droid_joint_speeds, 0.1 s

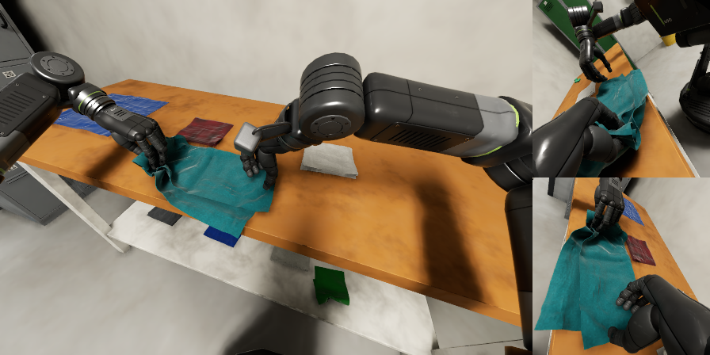R joints 123 39 -85 117 82 -74 53, 486 -58 943, 1 1 -100, 87 49 1, 35, tips 15 22 124, 21 72 125, 4 72 125, -12 72 122, -27 74 109. L joints 105 30 -69 47 127 -106 -83, 590 188 921, -8 -20 -98, 38 90 -21, 0, tips 8 -47 121, 20 -53 126, 3 -59 127, -13 -47 121, -28 -50 109. Torso joints 137. Head -10 30. Camera 205 -15 1213, 71 -15 -69, -16 -99 4

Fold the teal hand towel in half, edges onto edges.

[-0.01, 0.03, 0.00, 0.04, -0.01, 0.00, 0.02, 0.63, 0.000, 0.000, 0.000, 0.000, 0.000, 0.000, 0.000, 0.000, 0.000, 0.000, 0.000, 0.000, 0.000, 0.000, 0.000, 0.00, 0.00, 0.00, 0.00, 0.00, 0.00, 0.00, 1.00, 0.000, 0.000, 0.000, 0.000, 0.000, 0.000, 0.000, 0.000, 0.000, 0.000, 0.000, 0.000, 0.000, 0.000, 0.000, 0.000, 0.00, 0.00]
